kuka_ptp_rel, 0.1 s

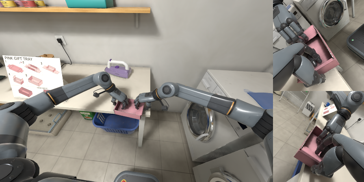R joints 59 55 -69 97 -75 42 138, 486 17 45, 2 13 -99, 16 98 13, 32, tips 16 23 124, 26 70 125, 6 72 125, -15 71 121. L joints 45 63 -51 90 -77 71 111, 502 169 21, 1 13 -99, 8 99 13, 32, tips 16 -23 123, 26 -71 125, 6 -71 124, -15 -71 121. Torso joints 578. Base. Camera 130 10 536, 71 8 -69, 11 -99 0

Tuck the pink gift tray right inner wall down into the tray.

R: PTP_REL {A1 0.93, A2 -0.53, A3 -0.64, A4 -0.58, A5 -0.49, A6 1.05, A7 0.18}
R: GRIP(30.9)
R: SET_thumb({thumb_x 0.5, thumb_y 1.9, thumb_z -0.1})
R: SET_index({index_x 0.2, index_y -1.6, index_z 0.0})
R: SET_ring({ring_x 0.2, ring_y -1.0, ring_z 0.0})
L: GRIP(36.1)
